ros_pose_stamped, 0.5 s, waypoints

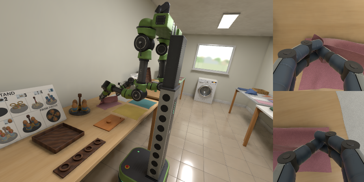R 500 -96 918, 60 -7 -80, -11 -99 0, 0, tips 0 1 144, 12 2 146, -12 6 147. L 543 116 910, 59 -7 -80, -10 -99 1, 0, tips 0 5 145, 12 -2 147, -12 -5 147. Base. Camera -323 1123 1381, 41 -87 -26, -89 -45 11
right_pose: {position: {x: 0.5001, y: -0.0960, z: 0.9181}, orientation: {x: 0.947, y: -0.054, z: 0.317, w: 0.017}}
right_gripper: {position: 0.0000}
right_thumb: {thumb_x: 0.0000, thumb_y: 0.0007, thumb_z: 0.1438}
right_index: {index_x: 0.0115, index_y: 0.0016, index_z: 0.1458}
right_middle: {middle_x: -0.0115, middle_y: 0.0056, middle_z: 0.1472}
left_pose: {position: {x: 0.5431, y: 0.1159, z: 0.9098}, orientation: {x: 0.949, y: -0.047, z: 0.313, w: 0.020}}
left_gripper: {position: 0.0000}
left_thumb: {thumb_x: 0.0000, thumb_y: 0.0054, thumb_z: 0.1453}
left_index: {index_x: 0.0115, index_y: -0.0019, index_z: 0.1467}
left_middle: {middle_x: -0.0115, middle_y: -0.0046, middle_z: 0.1471}
base: {forward: 0.0000, left: 0.0000, turn_left: 0.000}

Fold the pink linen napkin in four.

right_pose: {position: {x: 0.4706, y: -0.0941, z: 0.8890}, orientation: {x: 0.913, y: -0.053, z: 0.404, w: 0.021}}
right_thumb: {thumb_x: 0.0000, thumb_y: 0.0215, thumb_z: 0.1305}
right_index: {index_x: 0.0115, index_y: -0.0155, index_z: 0.1362}
right_middle: {middle_x: -0.0115, middle_y: -0.0151, middle_z: 0.1360}
left_pose: {position: {x: 0.5158, y: 0.1188, z: 0.8842}, orientation: {x: 0.911, y: -0.046, z: 0.410, w: 0.023}}
left_thumb: {thumb_x: 0.0000, thumb_y: -0.0194, thumb_z: 0.1304}
left_index: {index_x: 0.0115, index_y: 0.0180, index_z: 0.1355}
left_middle: {middle_x: -0.0115, middle_y: 0.0166, middle_z: 0.1356}
base: {forward: 0.0000, left: -0.0001, turn_left: 0.000}
